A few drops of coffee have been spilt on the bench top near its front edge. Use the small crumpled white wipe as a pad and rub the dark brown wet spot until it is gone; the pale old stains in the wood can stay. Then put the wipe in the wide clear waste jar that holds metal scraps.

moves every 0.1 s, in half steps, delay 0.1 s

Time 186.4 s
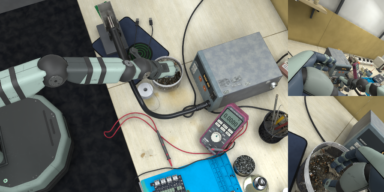C567 R512830413496599513595500530025t513524605i517562606m503564605r492534555e432750378 L449743465526523406405487471080t513510603i518411604m503411605r489410602e347713511

R506506500472502490500
R506508500472500492500
R506510502474500492500
R504514500476498492500
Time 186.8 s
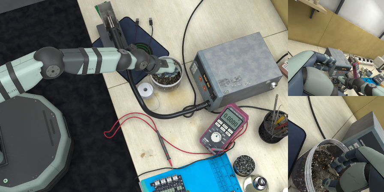C567 R513830412502600493595500530025t513524605i517562606m503564605r492534555e429751385 L449743465526523406405487471080t513510603i518411604m503411605r489410602e347713511

R504514500484498494500
R504512500
R504512502
hold
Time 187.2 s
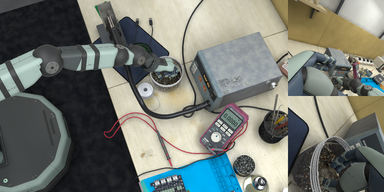C567 R513832412506598484595499531025t513524605i517562606m503564605r492534555e427754388 L449743465526523406405487471080t513510603i518411604m503411605r489410602e347713511

hold
hold
R504506502
R504508500
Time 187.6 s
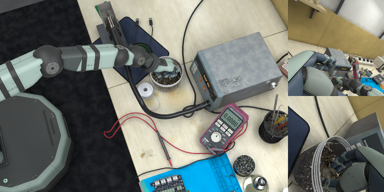C567 R513833412506599484595499531025t513524605i517562606m503564605r492534555e427755388 L449743465526523406405487471080t513510603i518411604m503411605r489410602e347713511

hold
hold
R506508502i500499499
Ri501499499m500507500
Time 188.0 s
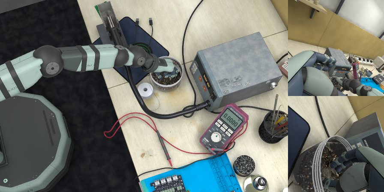C567 R513833412506599484595499531025t513524605i517561606m503564605r492534555e427755388 L449743465526523406405487471080t513510603i518411604m503411605r489410602e347713511

Ri501499499m500512500
R504506500m500512500
Rt500499500i500500501m500509500
hold
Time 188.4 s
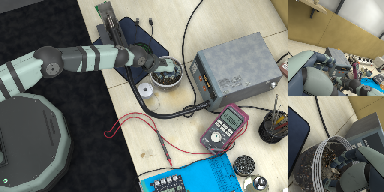C567 R513833412506599484595499531030t513525604i518560604m503575605r492534555e427755388 L449743465526523406405487471080t513510603i518411604m503411605r489410602e347713511

Ri499501501
Ri499503501
Ri498504500
Ri498505500
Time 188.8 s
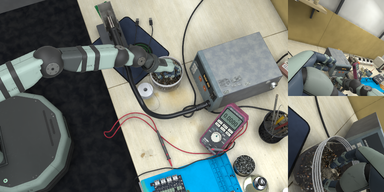C567 R513833412506599484595499531033t513524604i517560606m503578605r492534555e427755388 L449743465526523406405487471080t513510603i518411604m503411605r489410602e347713511

Ri499504500
Ri501503500
Rt500501500i503500500
R504506502i504498500
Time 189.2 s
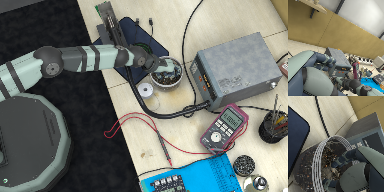C567 R513833412506599484595499531034t513524604i517564605m503578605r492534555e427755388 L449743465526523406405487471080t513510603i518411604m503411605r489410602e347713511

Ri503495500
Ri502493500
Ri500493500
Ri498495500
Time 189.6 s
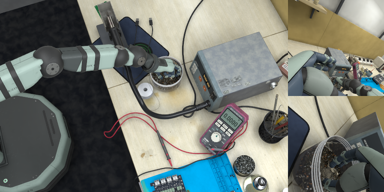C567 R513833412506599484595499531031t513525604i520559605m503578605r492534555e427755388 L449743465526523406405487471080t513510603i518411604m503411605r489410602e347713511

Ri496499500
R504502500i496503500
R504494500i496508499
R506484502
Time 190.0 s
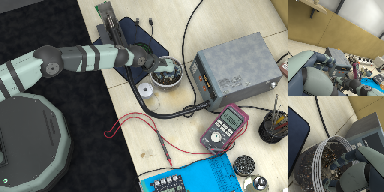C567 R513833412506599484595500531031t513524604i516558605m503578605r492534555e427755388 L449743465526523406405487471080t513510603i518411604m503411605r489410602e347713511

R504476502i501503500
R504482500i503499501
R504492502
hold
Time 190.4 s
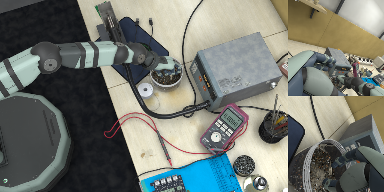C567 R513828412506599484595499531033t513525604i517563605m503578605r492534555e427751389 L449743465526523406405487471080t513510603i518411604m503411605r489410602e347713511

hold
Ri500502500
Ri500513500
Ri500514500
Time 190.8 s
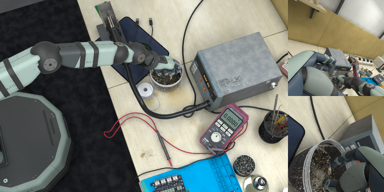C567 R513828412506599484595499531033t513525604i518563606m503578605r492534555e427750389 L449743465526523406405487471080t513510603i518411604m503411605r489410602e347713511

Ri500513499
hold
Ri500503500
hold
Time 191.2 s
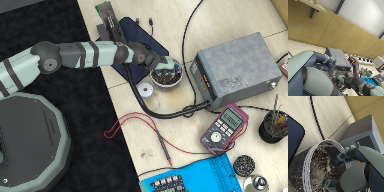C567 R513828412506599484595499531041t513525604i518578605m503578605r492534555e427750389 L449743465526523406405487471080t513510603i518411604m503411605r489410602e347713511

R504504500
hold
hold
hold
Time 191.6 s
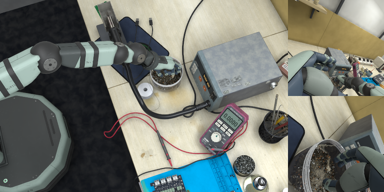C567 R513828412506599484595499531041t513525604i518578606m503578605r492534555e427750389 L449743465526523406405487471080t513510603i518411604m503411605r489410602e347713511

R504506502512502504500
R504508502524502510500e508486484
R504512500530500512500
R502516500530500512500
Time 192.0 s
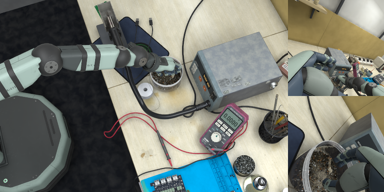C567 R513828412502600495595500530041t513525604i518578606m503578605r492534555e428750387 L449743465526523406405487471080t513510603i518411604m503411605r489410602e347713511

R502520502526500510500
R504520502518500506500
R504516502
hold
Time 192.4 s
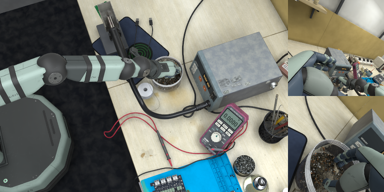C567 R512831413496599511595500530041t513525604i518578606m503578605r492534555e431752381 L449743465526523406405487471080t513510603i518411604m503411605r489410602e347713511

hold
hold
R504498500
R504492500
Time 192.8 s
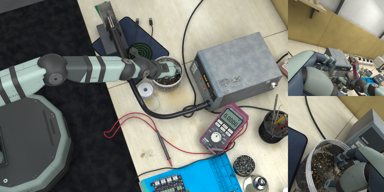C567 R512832413496599511595500530041t513525604i518578606m503578605r492534555e432752380 L449743465526523406405487471080t513510603i518411604m503411605r489410602e347713511

R504484502
R504484502500500502500
R504490502
R504500500
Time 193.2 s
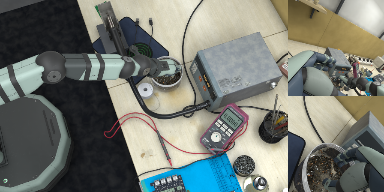C567 R512828413496599511595500530041t513525604i518578606m503578605r492534555e431749381 L449743465526523406405487471080t513510603i518411604m503411605r489410602e347713511

hold
hold
R506478494502500500500t500483500i496493500m501465481
R506452486506502502500t500480500i496495500m502458457
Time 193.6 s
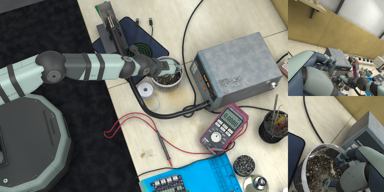C567 R512827413496599511595501530040t513524604i517578606m503577605r492534555e431749381 L449743465526523406405487471080t513510603i518411604m503411605r489410602e347713511

R504432470514504502500i496497500
R499432454524506506500
R497436442530508508500
R497448440534510507500t500499500
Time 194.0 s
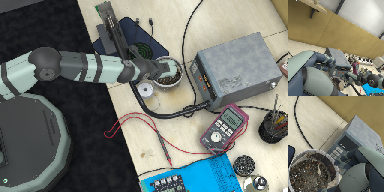C567 R512813406495597524596499527037t513505604i513574606m505537563r492534555e431736376 L449743465526523406405487471080t513510603i518411604m503411605r489410602e347713511

R495460442536510507500
R495468444536510507500
R495474442536510507500
R495478444536508507500
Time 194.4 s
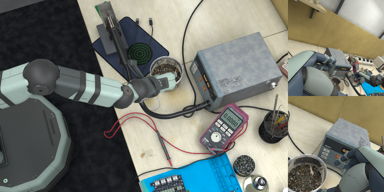C567 R510802393493585552598497518038t513505605i513574606m505536562r492534555e433726359 L449743465526523406405487471080t513510603i518411604m503411605r489410602e347713511

R495482444536508507500
R495482444536510507500
R495486444534510507500
R495488448532508508500
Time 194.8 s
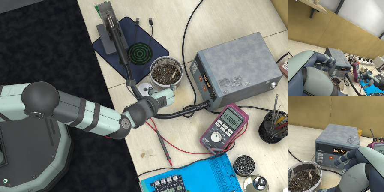C567 R508798383494571570599498511038t513505605i513574606m505536562r492534555e434727347 L449743465526523406405487471080t513510603i518411604m503411605r489410602e347713511

R497496466522506506500
R500502488508502502500
R502504502
hold
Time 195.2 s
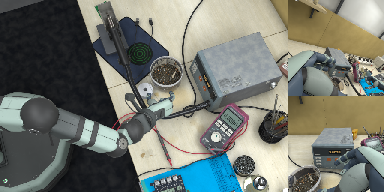C567 R507796378494561579600500507038t513505605i513574606m505536562r492534555e433729337 L449743464526523406405487471080t513510603i518411604m503411605r489410602e347713511

hold
hold
hold
hold
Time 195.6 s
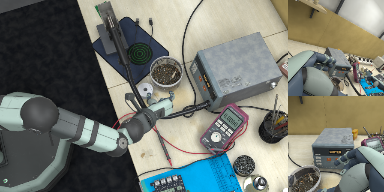C567 R507796378494562579600500508038t513505605i513574606m505536562r492534555e433729338 L449743465526523406405487471080t513510603i518411604m503411605r489410602e347713511

hold
hold
hold
hold
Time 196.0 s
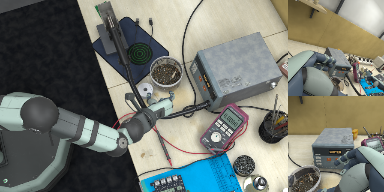C567 R507796378494562579600500508038t513505605i513574606m505536562r492534555e433729338 L449743465526523406405487471080t513510603i518411604m503411605r489410602e347713511

hold
hold
hold
hold
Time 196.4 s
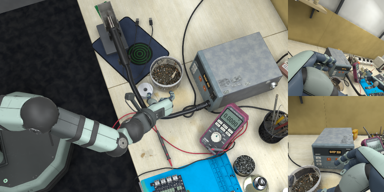C567 R507796378494562578600500508038t513505605i513574606m505536562r492534555e433729338 L449743465526523406405487471080t513510603i518411604m503411605r489410602e347713511

done
